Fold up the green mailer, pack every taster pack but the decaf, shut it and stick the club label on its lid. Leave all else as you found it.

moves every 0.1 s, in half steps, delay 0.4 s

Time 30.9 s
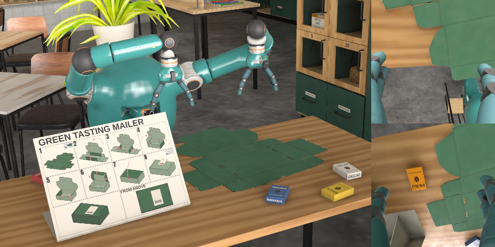C519 R477652734500600500596500529126t500425646i512574647m488574647e404606726 L560652771500600499405500470126t500575645i512426647m488426647e570628837

hold
R500494500e504512493 L500494500
R500480500e511524482 L501480502e499480502
R500464500e516522483 L499464502e497462505
R499450502e519512488 L498450501498500499500e495452504
R499448502498500501500e519504494 L500448500e494450502
R500452500e516494499 L500450500e494450502
R502460499e511488501 L500460500e495452506
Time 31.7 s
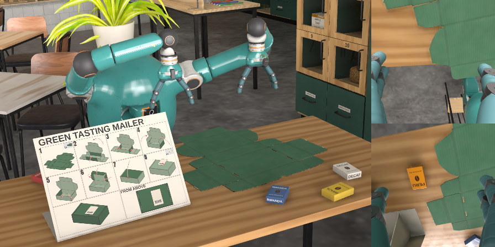C519 R477648734500600500596500529126t500425646i512574647m488574647e406609723 L560647771500600499405500470126t500575645i512426647m488426647e570624837

R500462500500500500500e511488501 L500462500e493450506
R500464500e511490503 L502462499e494446508
R499476498e507490502 L502474499502500501500e495446510
R501494498502500501500 L501492498e495468506
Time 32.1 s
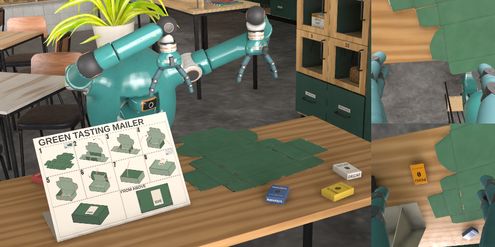C519 R477637734500600499596501529126t500425646i512574647m488574647e409608723 L560637772501600498405500470126t500575645i512426647m488426647e569613838

Le498492501
L500502500
hold
hold
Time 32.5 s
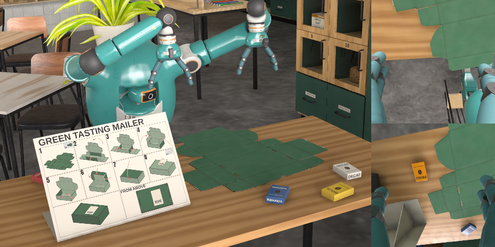C519 R477632734500600500596500529126t500425646i512574647m488574647e411606723 L560632771500600499405500470126t500575645i512426647m488426647e568603839

hold
B501503501
B503507503
B505512504
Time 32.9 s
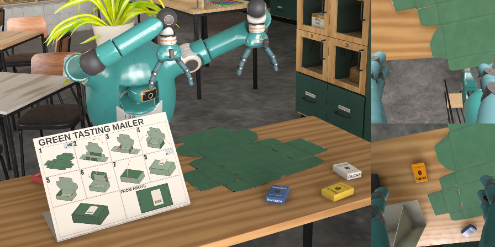C519 R477632734499600500596501529126t500425646i512574647m488574647e411607723 L560632771500600499405500470126t500575645i512426647m488426647e568604839

B507517506
R502500499 B509522508
B510526510
B512530510
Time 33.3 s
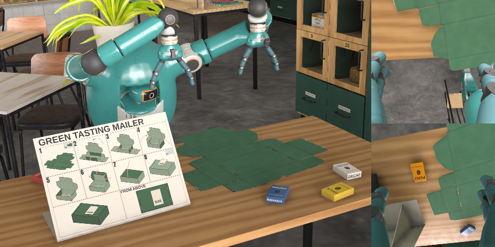C519 R480632734500600500595500530126t500425646i512574647m488574647e414606723 L563632772500600499405500469126t500575645i512426647m488426647e570604840

B513533511
B514535512
B514537514
B515537514
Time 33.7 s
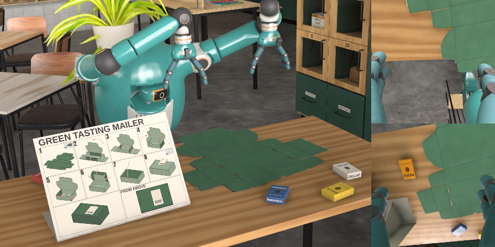C519 R494632735499600500595500533126t500425646i512574647m488574647e429606722 L576632775500600499406500467126t500575645i512426647m488426647e582604843

B515538514
B514537513
B514535512
B513533512
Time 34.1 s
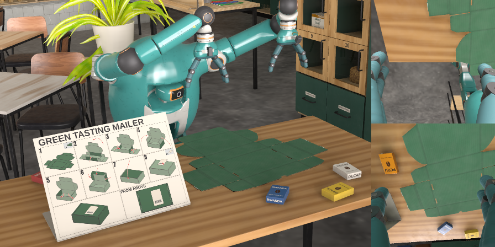C519 R515632736499600500593501536126t500425646i512574647m488574647e450606720 L595632779500600499407500463126t500575645i512426647m488426647e598604848

B512530511
B510527510
B509523508
B508519507
